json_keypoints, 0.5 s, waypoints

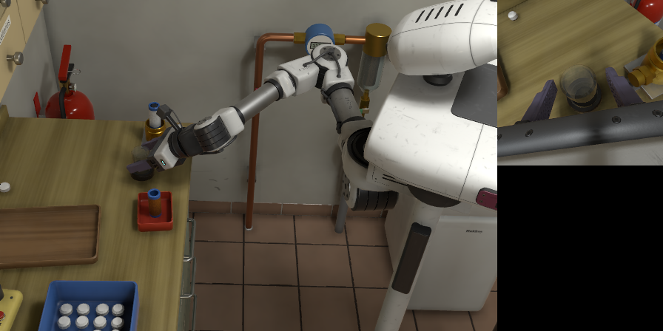R 780 54 51, 81 7 -58, 10 -100 1, 72. Base. Camera 95 1059 1142, 28 -68 -68, -91 -41 4
{"arm": {"points": [682.9, 45.2, 120.6, 775.8, 99.6, 50.3, 784.7, 8.1, 51.4]}, "base": [0.0, 0.0, 0.000]}

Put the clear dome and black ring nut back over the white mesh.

{"arm": {"points": [687.6, 44.8, 114.0, 781.8, 82.5, 44.0, 787.8, 26.0, 44.7]}, "base": [-0.2, 0.0, 0.000]}
